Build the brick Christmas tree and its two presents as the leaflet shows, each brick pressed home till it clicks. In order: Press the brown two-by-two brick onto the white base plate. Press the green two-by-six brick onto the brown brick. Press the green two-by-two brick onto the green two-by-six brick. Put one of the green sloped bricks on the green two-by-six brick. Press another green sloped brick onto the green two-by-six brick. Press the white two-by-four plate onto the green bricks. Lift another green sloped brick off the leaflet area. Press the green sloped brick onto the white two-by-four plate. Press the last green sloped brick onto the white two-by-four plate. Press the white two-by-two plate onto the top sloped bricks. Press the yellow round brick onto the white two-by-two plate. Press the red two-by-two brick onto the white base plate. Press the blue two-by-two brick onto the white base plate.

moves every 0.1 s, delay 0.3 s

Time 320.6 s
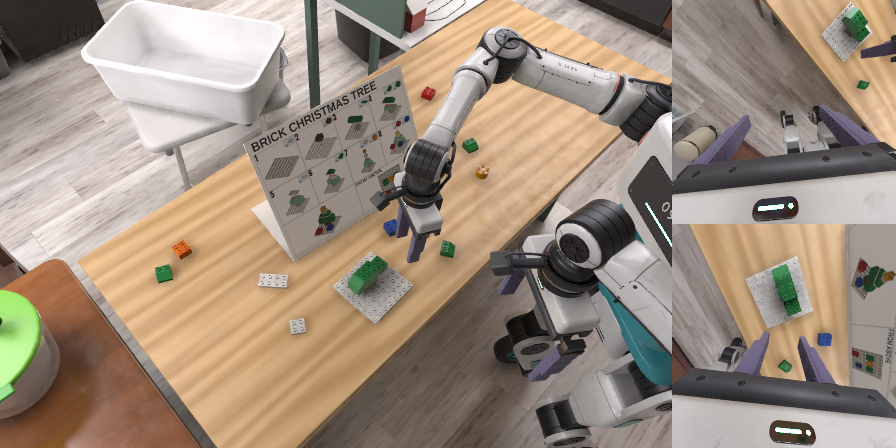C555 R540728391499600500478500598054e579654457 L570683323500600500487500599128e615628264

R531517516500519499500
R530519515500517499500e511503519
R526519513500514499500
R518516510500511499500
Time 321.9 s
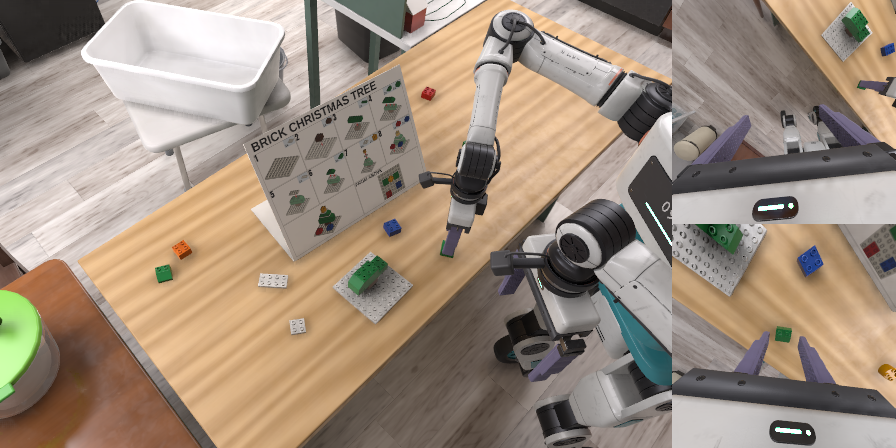C555 R564743404500600500526500597054e588658473 L570683323500600500487500599128e615628264

R500516500
R500513499
R500509500
R500504500
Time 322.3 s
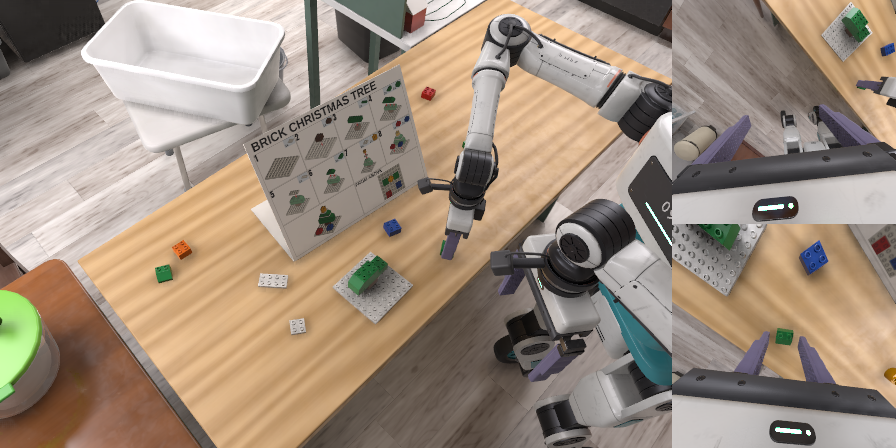C555 R564748403500600500526500596054e587660472 L570683323500600500487500599128e615628264

hold
hold
R500500500500500500460
R500500500500500500460
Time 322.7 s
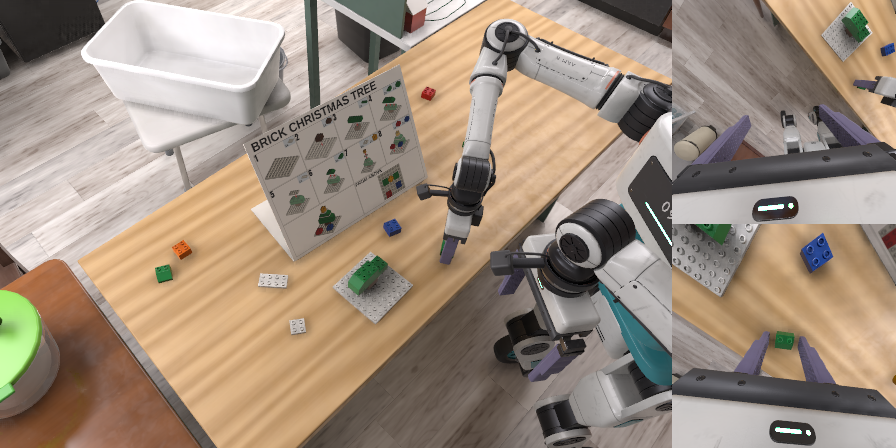C555 R564752403500600500527500596054e586662472 L570683323500600500487500599128e615628264

R500500500500500500460
R500500500500500500460
R500500500500500500469
hold
R500495500
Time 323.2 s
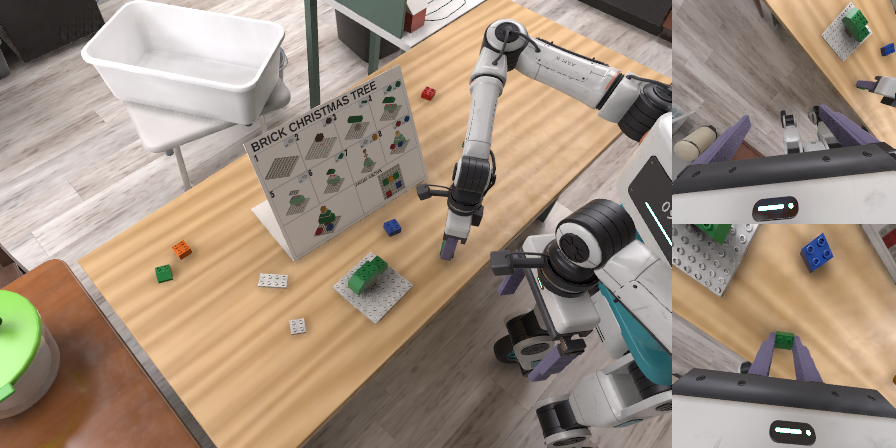C555 R564752403500600500527500596031e586662472 L570683323500600500487500599128e615628264

R499487500500499500500
R495480498500496499500
R487475495501490499500
R481476493501486500500
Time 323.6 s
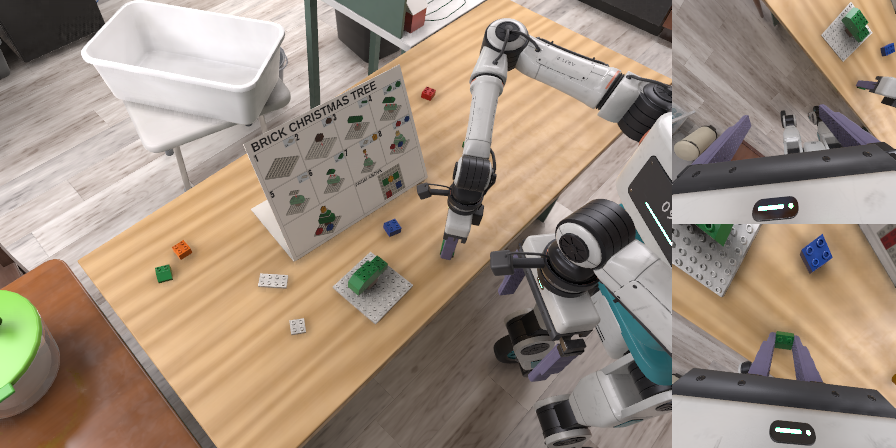C555 R564750403500600500527500596031e586662472 L570683323500600500487500599128e615628264

R478481491500484500500
R477487492500483500500
R476490492500482500500e493494486
R477492491500482501500
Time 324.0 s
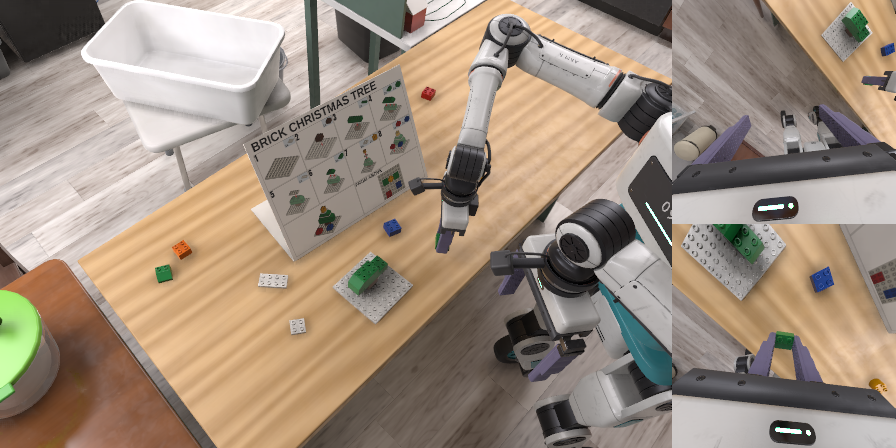C555 R558740401500600500511500599031e585658470 L570683323500600500487500599128e615628264

R477493491499483501500
R477495492499483501500
R477496492500483500500
R477496492500483500500
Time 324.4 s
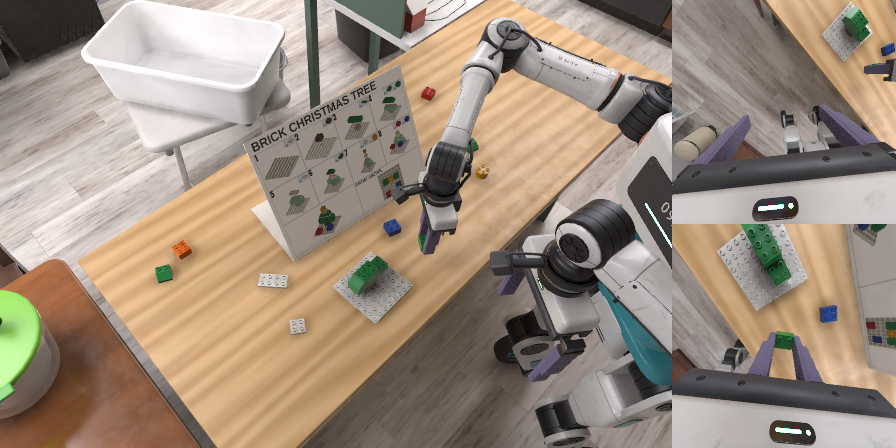C555 R547735397500600500481500598031e581656462 L570683323500600500487500599128e615628264

R477497491500483501500
R476499492500482501500
R476500492500482501500
R477501492500483501500
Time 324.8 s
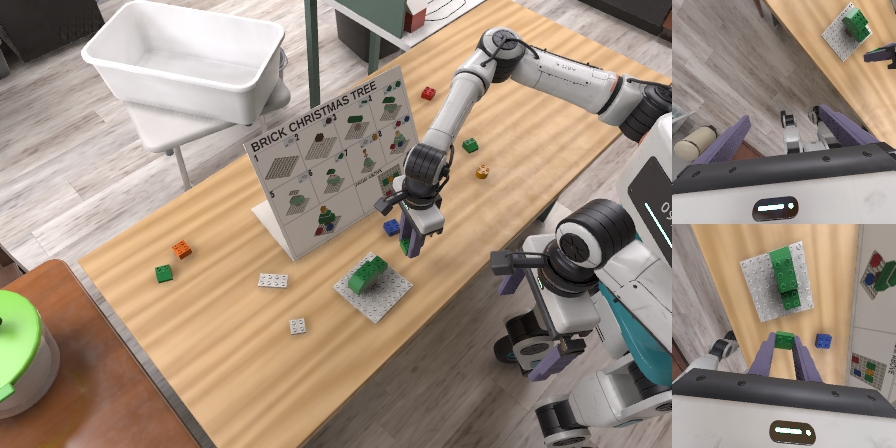C555 R538734394501600500459500591031e579657457 L570683323500600500487500599128e615628264

R479503492500484501500
R482505493500487501500
R487508495500491501500
R493509498500494500500
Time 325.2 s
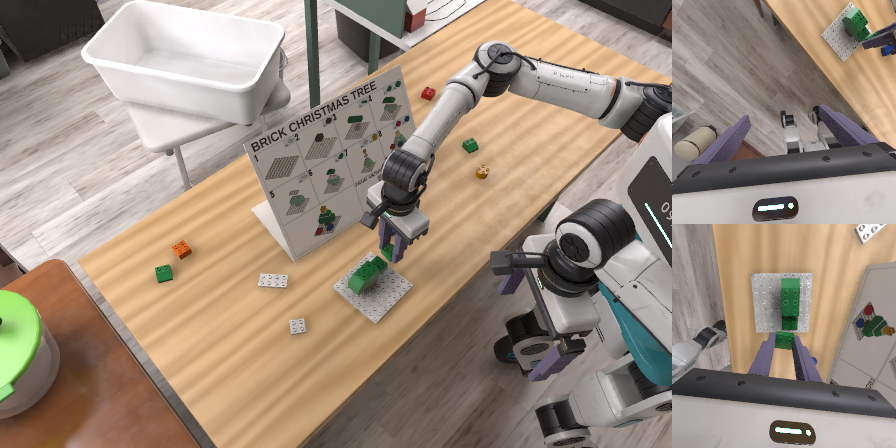C555 R528734390500600500437500578031e575658449 L570683323500600500487500599128e615628264

R497507499
R499505500
R500504500
hold
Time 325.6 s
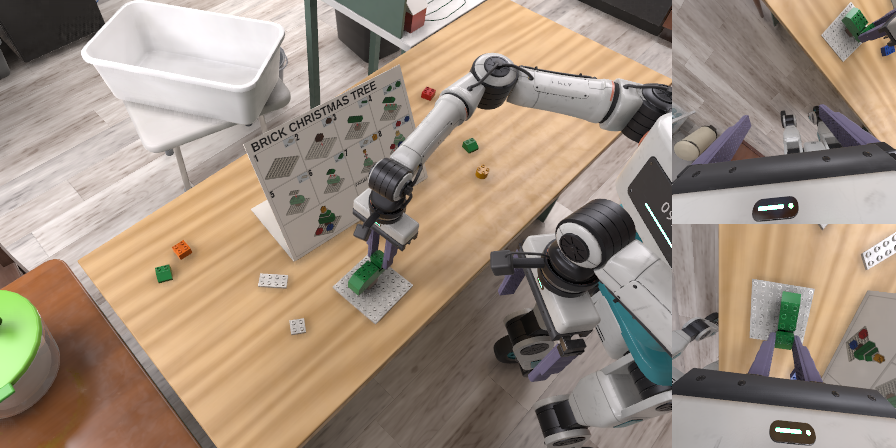C555 R523738388500600500428500569031e574662443 L570683323500600500487500599128e615628264

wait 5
R499500499
R498500498
R498501498
R499502499
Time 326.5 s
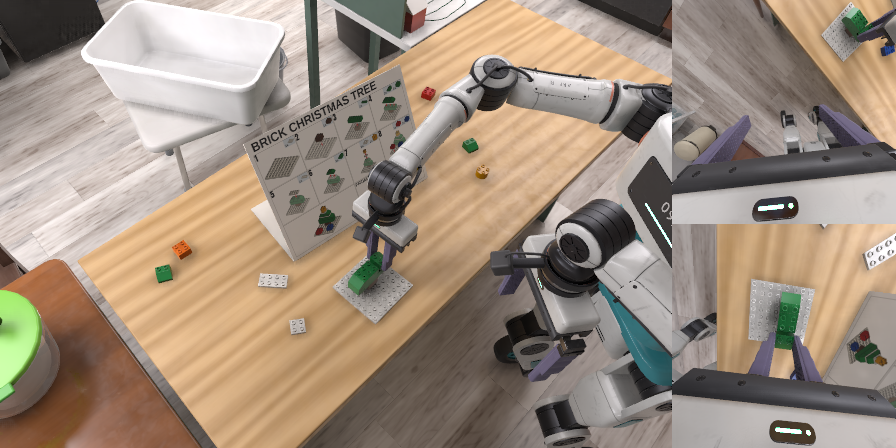C555 R523739388500600500428500569031e574662443 L570683323500600500487500599128e615628264

R500502500
R500503500
R500504500
R500506500
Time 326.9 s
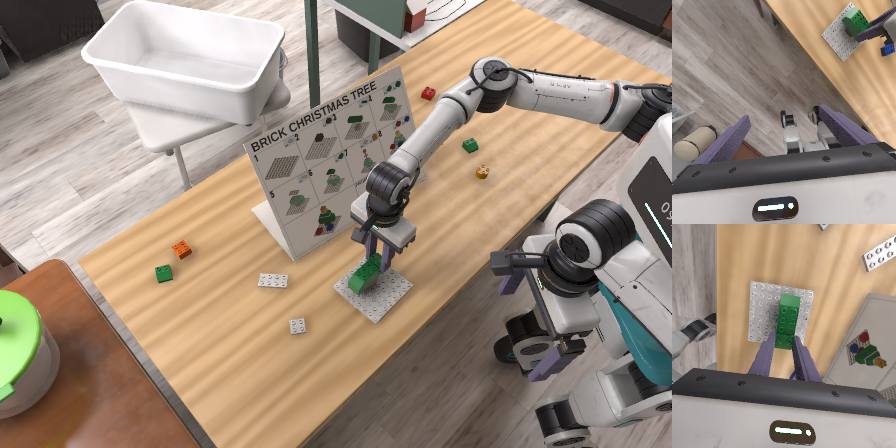C555 R522739388500600500428500569031e573662442 L570683323500600500487500599128e615628264

R500507500
R500508500
R500505500
R500501500
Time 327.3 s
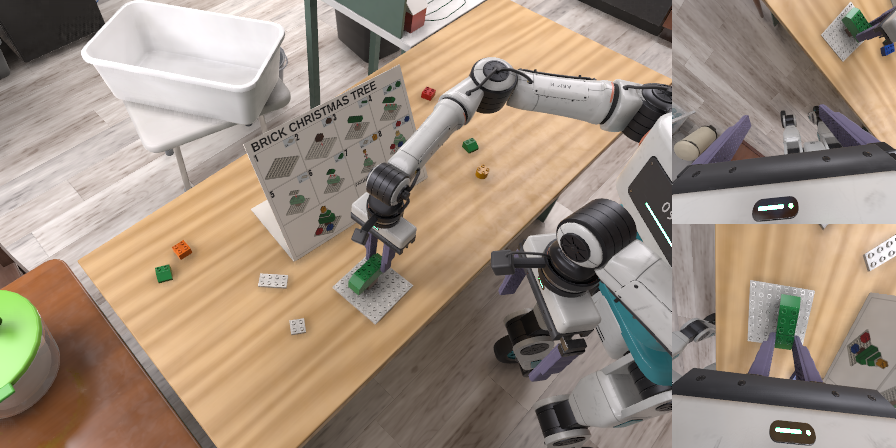C555 R522740388500600500428500569031e573663442 L570683323500600500487500599128e615628264

R500500500
hold
hold
R500500500500500500523
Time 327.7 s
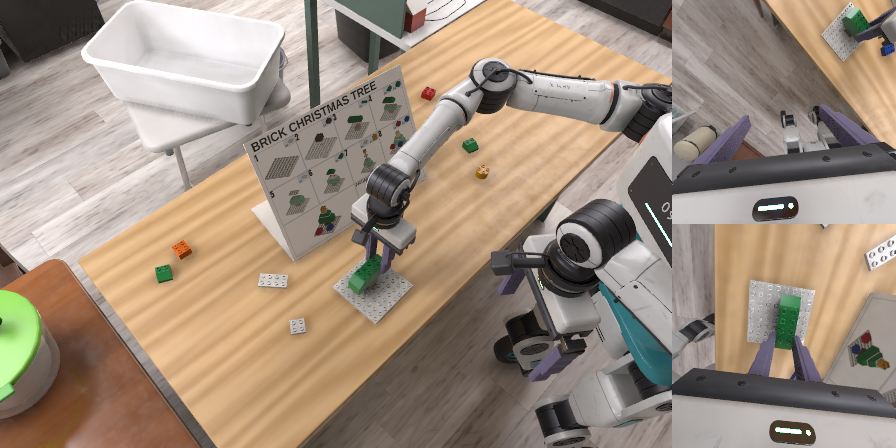C555 R522740388500600500428500569031e573663442 L570683323500600500487500599128e615628264

hold
hold
hold
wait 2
R500494500
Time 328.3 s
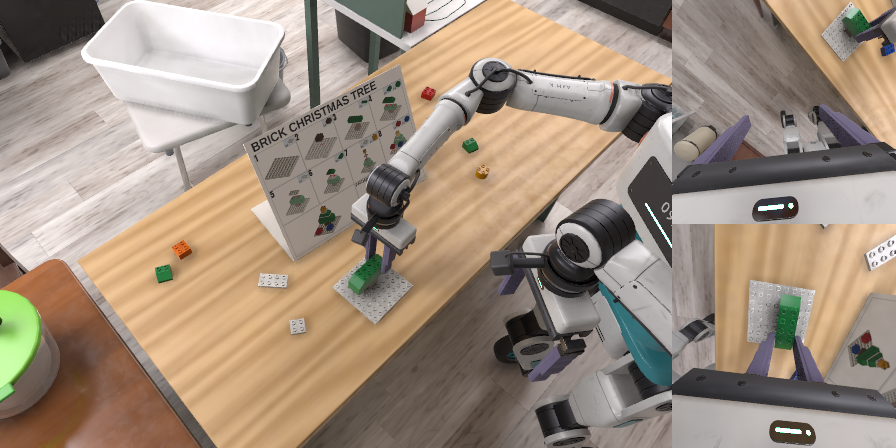C555 R522740388500600500428500569045e573663442 L570683323500600500487500599128e615628264

R500484500
R505472500
R514462501
R526459503
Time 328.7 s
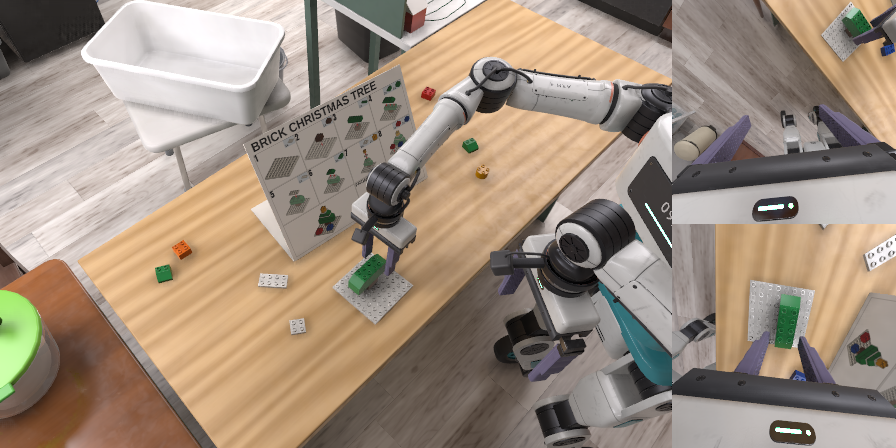C555 R522739388500600500428500569054e573663442 L570683323500600500487500599128e615628264

R537463506e511477526
R544471506e513480528
R548479506e514484527
R543489505
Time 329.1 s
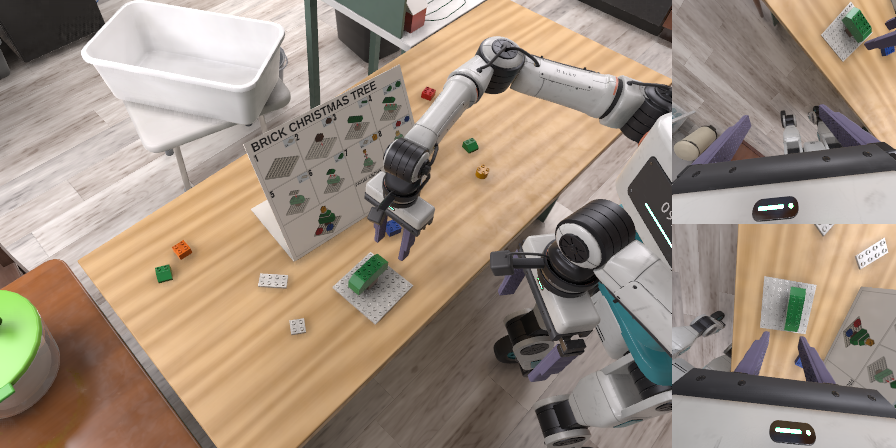C555 R530723389499600500428499569054e576655447 L570683323500600500487500599128e615628264

R531500504
R518505502
R508504501
hold
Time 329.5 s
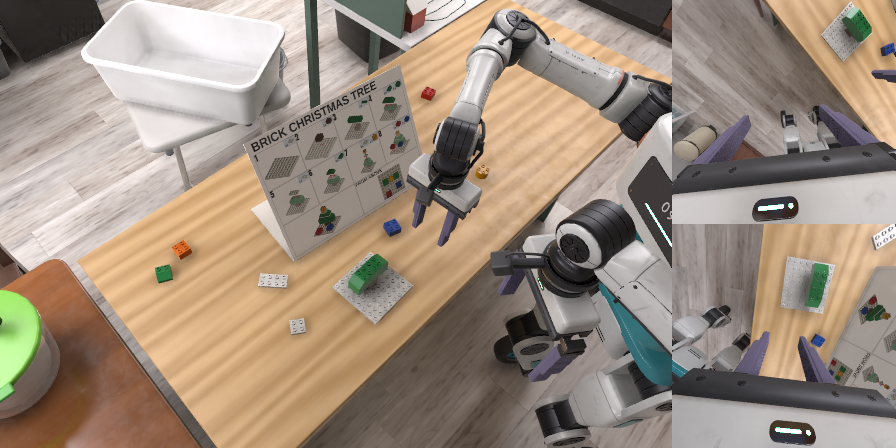C555 R549715391499600500428499569054e581648458 L570683323500600500487500599128e615628264

hold
hold
B499500504
B497500516
B494500532
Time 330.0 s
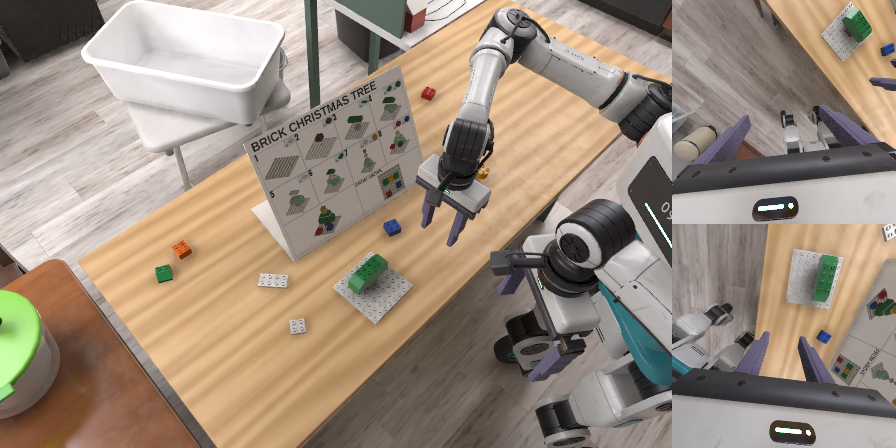C555 R552716392500600500428500569054e582648460 L570683323500600500487500599128e615628264

R500500499 L501500498 B491500547
R500500498 B489499558
B488499566
B488499568
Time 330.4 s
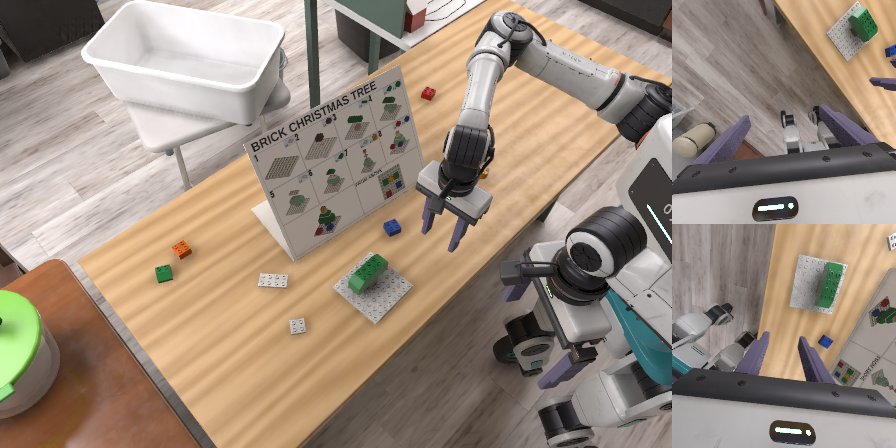C555 R552717386500600500425500566054e579648456 L573683319500600500482500598128e621628262

B488499566
B489500558
B492500547
B494500533
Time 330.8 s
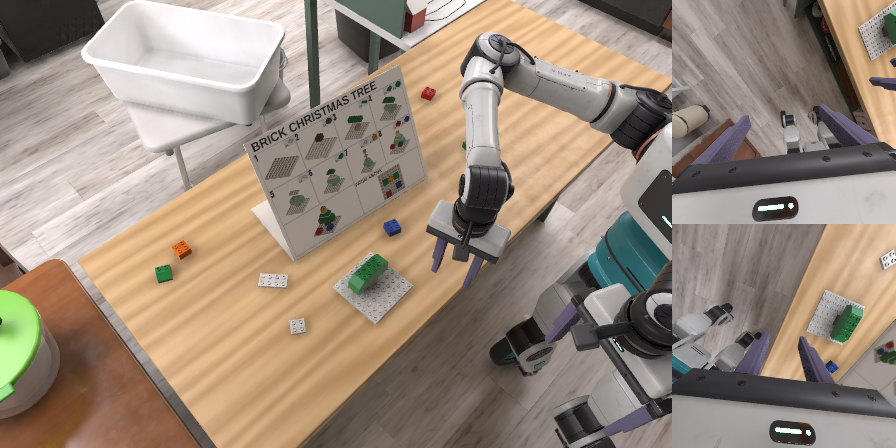C555 R556717364500600500413500550054e569648438 L590683302500600500464500593128e647628256

B497500517
R499500502 L499500501 B505500506
L499500501 B518500507
B533500515
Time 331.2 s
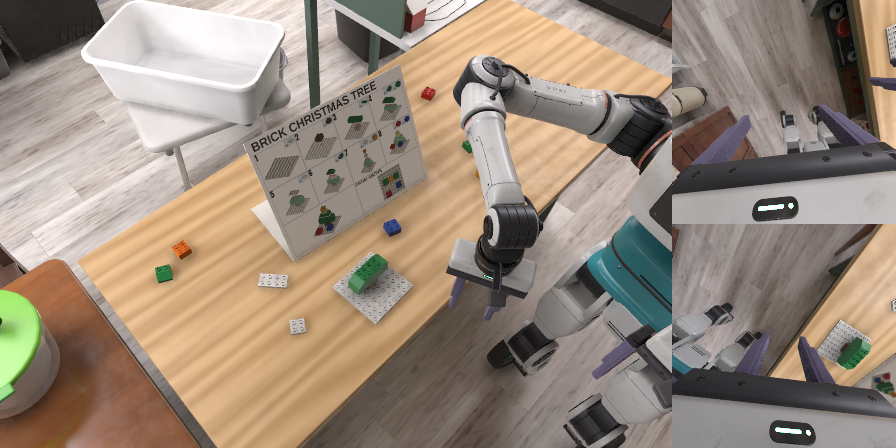C555 R562716348500600501407500537054e564648423 L604683292500600500451500587128e668628254

B546501522
B554501527
R500501499 B556501528
B553501526
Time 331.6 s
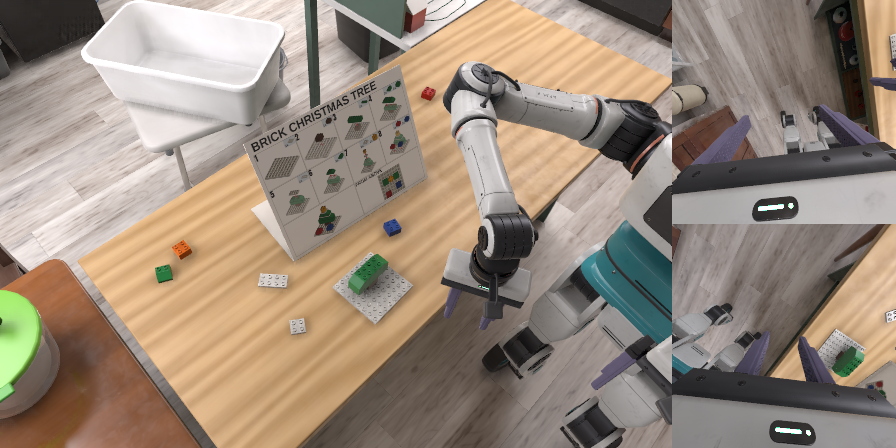C555 R557716342500600500406500534054e556648417 L601683287500600500448500585128e666628251

B546501522
B533501517
R501499501 B518501509
B505500501
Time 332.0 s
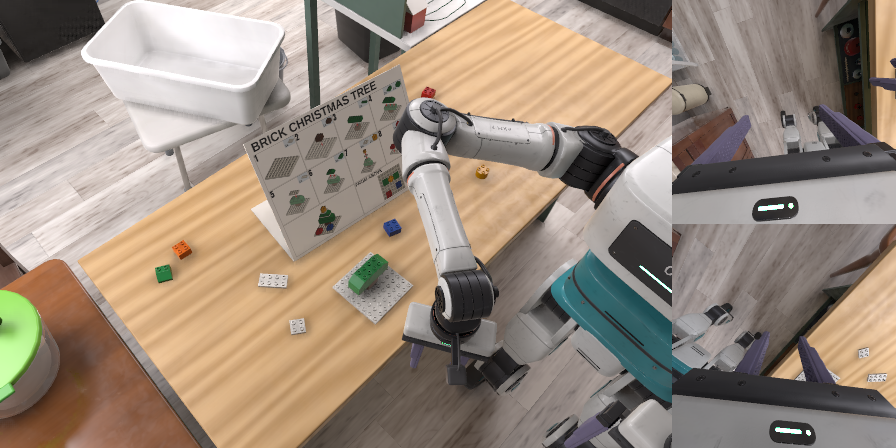C555 R539717319500600500403500526054e533648394 L587683268500600500441500581128e655628238

B500500492
B501500483
B505500475
R499501500 B508500467
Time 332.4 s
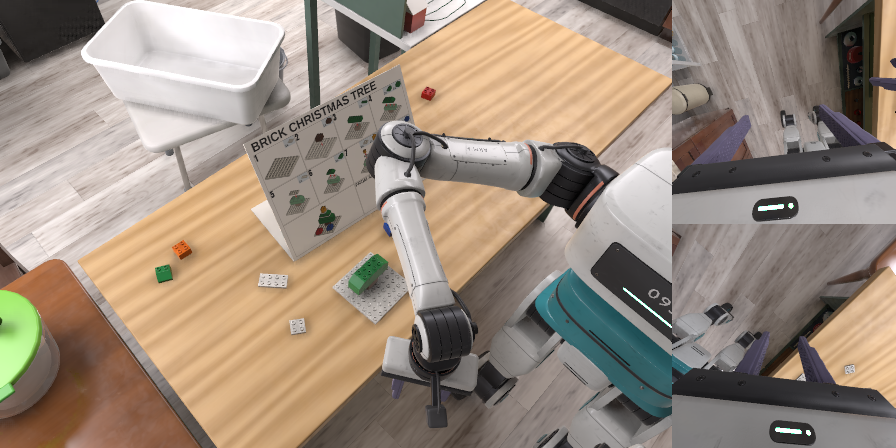C555 R533717309500600501403500523054e524648384 L583683259500600500439500579128e651628232

L499500501 B510500460
L499500501 B512499452
B513499445
R499500501 B514499439
